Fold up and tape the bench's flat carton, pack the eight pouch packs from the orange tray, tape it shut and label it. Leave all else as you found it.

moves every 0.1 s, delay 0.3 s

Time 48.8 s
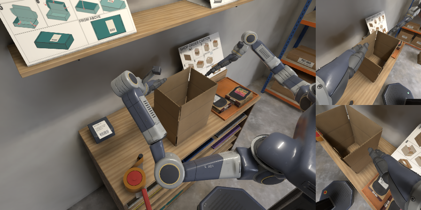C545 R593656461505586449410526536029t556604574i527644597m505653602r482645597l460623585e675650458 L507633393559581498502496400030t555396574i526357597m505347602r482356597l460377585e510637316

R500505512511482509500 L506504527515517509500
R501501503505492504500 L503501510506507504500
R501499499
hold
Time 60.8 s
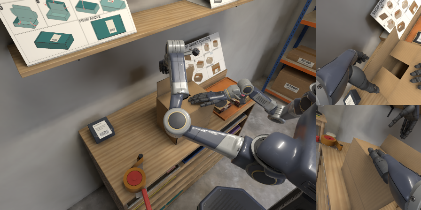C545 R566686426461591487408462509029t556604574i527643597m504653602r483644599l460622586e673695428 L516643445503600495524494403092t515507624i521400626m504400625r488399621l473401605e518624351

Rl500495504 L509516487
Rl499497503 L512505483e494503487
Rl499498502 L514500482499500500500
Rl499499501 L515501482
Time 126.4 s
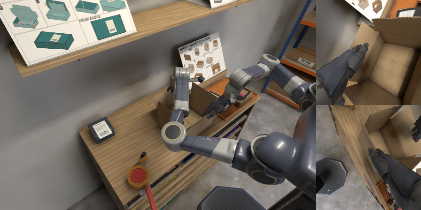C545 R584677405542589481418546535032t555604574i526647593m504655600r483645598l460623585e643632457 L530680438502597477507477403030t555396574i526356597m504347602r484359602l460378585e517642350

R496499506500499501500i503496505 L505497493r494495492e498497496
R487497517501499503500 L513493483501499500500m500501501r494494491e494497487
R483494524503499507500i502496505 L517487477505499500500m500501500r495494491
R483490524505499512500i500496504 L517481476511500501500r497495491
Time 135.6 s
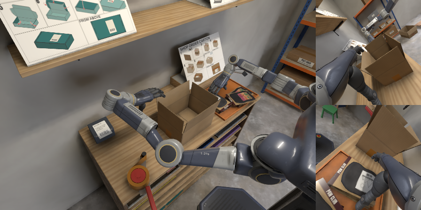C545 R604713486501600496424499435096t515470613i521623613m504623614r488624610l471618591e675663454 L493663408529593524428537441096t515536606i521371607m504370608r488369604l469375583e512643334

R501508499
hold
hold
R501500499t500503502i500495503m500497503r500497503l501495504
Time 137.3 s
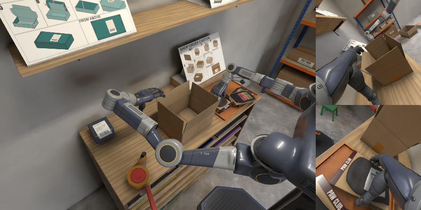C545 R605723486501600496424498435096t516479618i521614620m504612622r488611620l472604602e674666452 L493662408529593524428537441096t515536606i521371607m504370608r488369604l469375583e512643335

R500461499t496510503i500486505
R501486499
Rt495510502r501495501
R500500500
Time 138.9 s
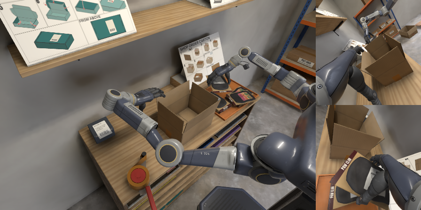C545 R597684485499600493400499495096t514481619i522614620m504612622r488612619l472604602e687655454 L493662408529593524428537441096t515536606i521371607m504370608r488369604l469375583e512644335

R464476473497523494500
R457484465497519493500t497507502i499486505
R450491456497516491500e441470504
R445495450497515491500e429470497
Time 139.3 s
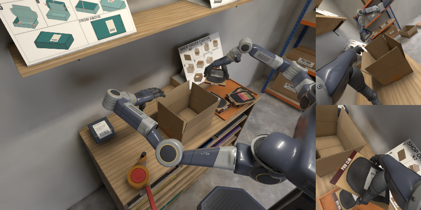C545 R588668480503599490407506537096t514481619i522614620m504612622r488612619l472604602e682642458 L493662408529593524428537441096t515536606i521371607m504370608r488369604l469375583e512643335

R443496448497515491500e423476488
R444498449497514491500t499508502e423483479
R451505454497512492500e430490473
R462515462498510494500e446500474
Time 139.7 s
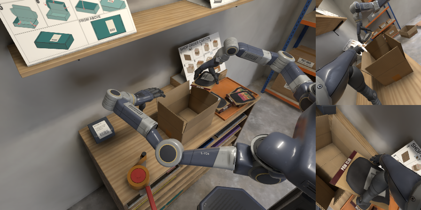C545 R563663459513598483424521561096t514480619i521613620m504611622r488612619l472604602e649626458 L493663408529593523428537441096t515536606i521371607m504370608r488369604l469375583e512644334

R477533476499507497500e469512484
R491550488500503499500
R500560496500501500500
R503562498
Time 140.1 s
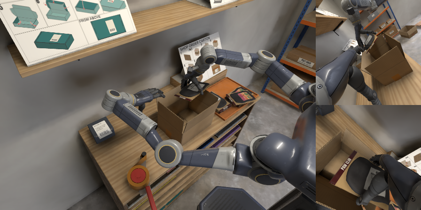C545 R545666442521595477437531571096t515480619i521613620m504611622r488611619l472604602e628624449 L493663407529593524428537441096t515536606i521371607m504370608r488369604l469375583e512644334

R503563498e503532500
R503563498e500531497
R503562498e500530495
R503559498e499529493
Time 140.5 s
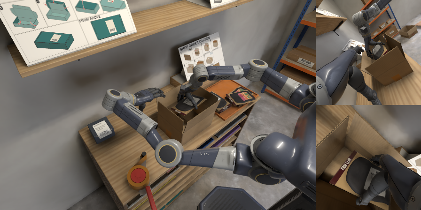C545 R543694439521595476440532573096t515480619i521613620m504611622r488611619l472604602e626640448 L493663408529593524428537441096t515536606i521371607m504370608r488369604l469375583e512644334

R503544499e499522494
R503527500t499508502r500496501l500498501
R502511500
hold
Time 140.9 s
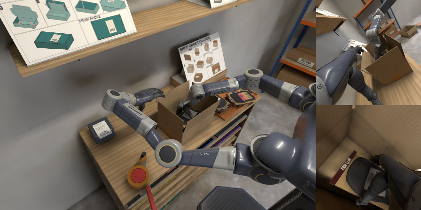C545 R543718438521595476440532573096t515480619i521613620m504611622r488611619l472604602e626649446 L493663407529593524428537441096t515536606i521371607m504370608r488369604l469375583e512643334

hold
hold
R502502499t498507502i500490503m500496501r500498501
R502503499498500499500t499502501i500497502m500499501r500499500l500499500
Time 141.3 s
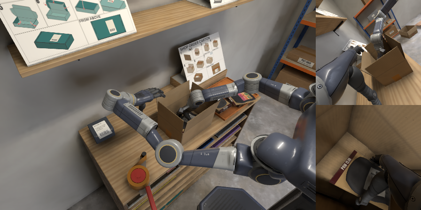C545 R543725438520595477440531573096t516480619i521613620m504611622r488611619l472603603e626653446 L493662407529593524428537441096t515536606i521371607m504370608r488369604l469375583e512644334

Rt500499500i500501500m500501500r500501499l500501499
R503501500t499498499i500502499m500503499r500502498l500503498
R503497500t503497498i500502498m501504498r500504498l500503498
R502489500t502497498i500503497m500505497r500505497l500504497
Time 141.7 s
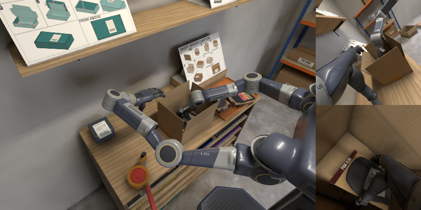C545 R543725438520595477440531574096t516479619i521615620m504610622r488611619l472603603e626653445 L493662407529593524428537441096t515536606i521371607m504370608r488369604l469375583e512644335

R501472501t501492494i500508493m500510493r500510494l500511492
R500456500t494495496i500506495m500508495l499512491e500478505
R500439500t497498498l499509493e497468505
R500427501e498465504
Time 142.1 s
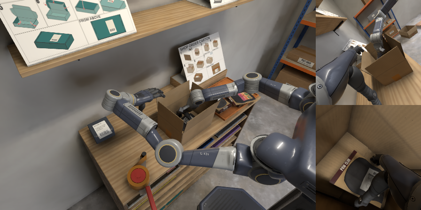C545 R543723438521595476440532573096t518475617i521617618m504614620r488615616l472606600e626652446 L493663408529593524428537441096t515536606i521371607m504370608r488369604l469375583e512644335

R500422501m500501500e495462501
R500423502e496461498
R504428505500500500500
R512438511501500501500
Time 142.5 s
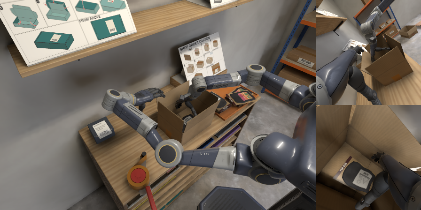C545 R543699438521595476440532573096t515471613i521623613m504622615r488623611l471618592e626640448 L493662408529593524428537441096t515536606i521371607m504370608r488369604l469375583e512643334

R528459525502500503500
R544481539503500505500e551495524 L503499500500500500500
R555495548504500507500e566503526
R559501551504500508500e572511521
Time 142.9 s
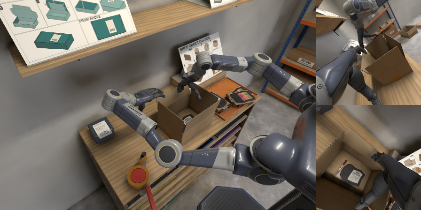C545 R544668441520595477440531574096t515471613i521623613m504623615r488623611l471618592e627625449 L493663407529593524428537441096t515536606i521371607m504370608r488369604l469375583e512644335

R560503551504500508500e572515513
R560503549504500507500e570516504
R561508545504500506500e566521497
R562513539504500505500e563524490 Le500498503
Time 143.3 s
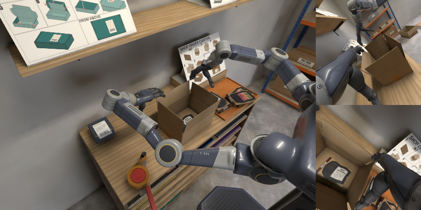C545 R568663464509598483437519575096t515471613i521623613m504623615r488623611l471618592e662627460 L493662408529593524428537441096t515536606i521371607m504370608r488369604l469375583e512643334

R565520531503500503500e563526483
R568527524503499502500e560530476
R569530520503499501500e556530470
R569533518503500501500e550529465
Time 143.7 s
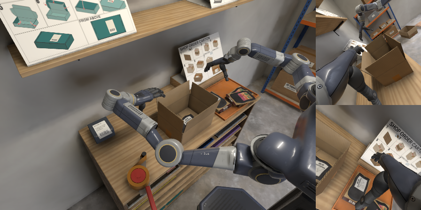C545 R595668483500599489435508576096t515471613i521623613m504623615r488623611l471618592e691637456 L493663408529593523428537441096t515536606i521371607m504370608r488369604l469375583e512643334

R566535520503499500500e541527464
R562538523503499498500e530525467
R558540527504499497500e519523473
R551539528505499497500e512519479
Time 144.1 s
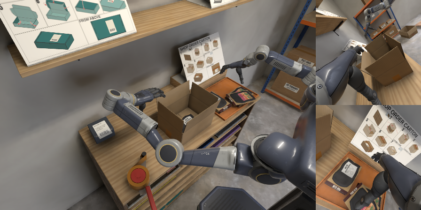C545 R621680492498600493434504575096t515471613i521623613m504623615r488623611l471618592e710647445 L493662408529593524428537441096t515536606i521371607m504370608r488369604l469375583e512643334

R531524517503499498500e505511489
R511507505
hold
hold
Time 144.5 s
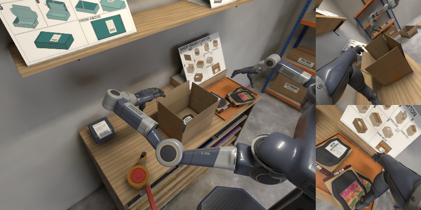C545 R648699504501600499433502574096t515471613i521623613m504623615r488623611l471618592e720658431 L493662408529593523428537441096t515536606i521371607m504370608r488369604l469375583e512643335

R499499498
hold
hold
R499499499
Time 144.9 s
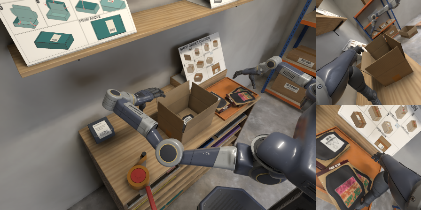C545 R649699505501600499433501574096t515471613i521623613m504623615r488623611l471618592e720658431 L493662408529593524428537441096t515536606i521371607m504370608r488369604l469375583e512643335

hold
hold
hold
R502499494501506500500
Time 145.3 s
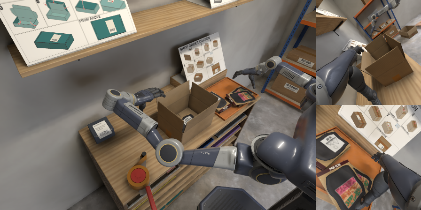C545 R648699505501600499433502574096t515471613i521623613m504623615r488623611l471618592e720658431 L493662408529593523428537441096t515536606i521371607m504370608r488369604l469375583e512643335

R503499489501513500500
R503499486500515500500
R503499487500515500500
R502499487500515499500
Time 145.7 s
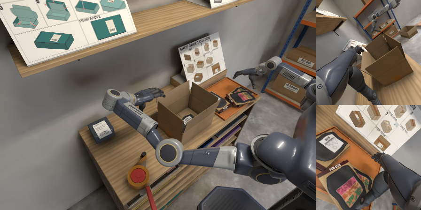C545 R649699503501600500440501580096t515471613i521623613m504623615r488623611l471618592e722659430 L493662408529593523428537441096t515536606i521371607m504370608r488369604l469375583e512643335

R502499487500515499500e502500498
R503499487501515500500e500500499
R503499488501514500500
R502499492500509500500
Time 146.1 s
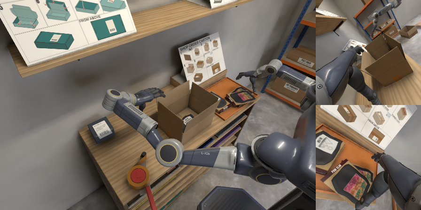C545 R650699498502600500457501590096t515471613i521623613m504623615r488623611l471618592e723660428 L493662408529593524428537441096t515536606i521371607m504370608r488369604l469375583e512643335

hold
hold
R500500500
hold
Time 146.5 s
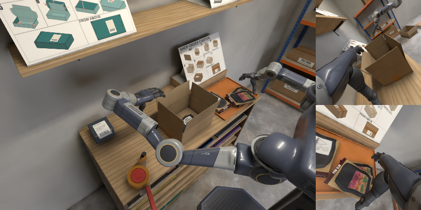C545 R651699494502600500473500596096t515471613i521623613m504623615r488623611l471618592e723661427 L493662408529593524428537441096t515536606i521371607m504370608r488369604l469375583e512643335

hold
R499521497501500500500t500497497i500504497m500504496r500505496l499504495
R498542495503500500500
R499547495503500501500t500497497e496526483
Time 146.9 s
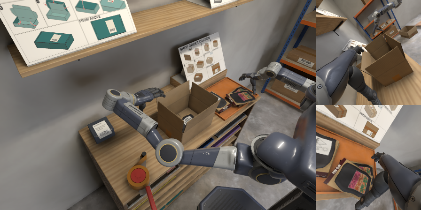C545 R651699495502600500473501596096t515471613i521623613m504623615r488623611l471618592e723661427 L493662408529593524428537441096t515536606i521371607m504370608r488369604l469375583e512643335

R499541496503500501500t500498498l499504496e496520486
R500531497m500501500
R499521499500499500500
R498511503500493500500
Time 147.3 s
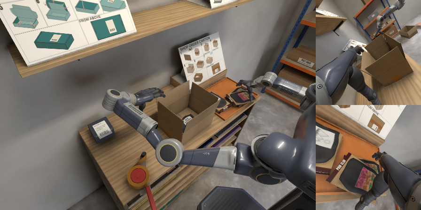C545 R650715493501600503473497596096t515467610i521627610m504627611r488628608l471620590e722669422 L493662408529593524428537441096t515536606i521371607m504370608r488369604l469375583e512643335

R495503505500487501500
R494500507500484501500
R493499508500483500500
R493499507500483500500
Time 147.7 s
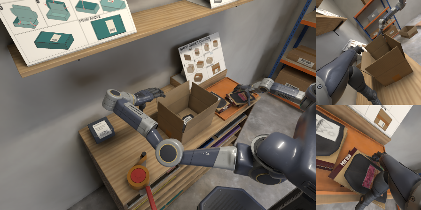C545 R649724494501600504466497594096t515466609i521627610m504628611r488628607l470623587e721673419 L493663408529593524428537441096t515536606i521371607m504370608r488369604l469375583e512643335

R493499507499484501500
R494500506498486500500
R495501505497489498500e494485518
R497500503498494498500
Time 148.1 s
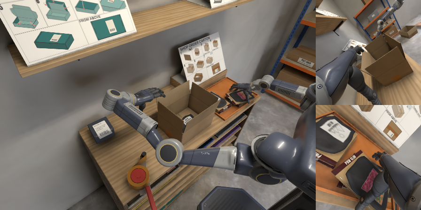C545 R645724498499600503441497581096t515466609i521627610m504628611r488628607l470623587e722664426 L493662408529593524428537441096t515536606i521371607m504370608r488369604l469375583e512643335

hold
hold
hold
hold
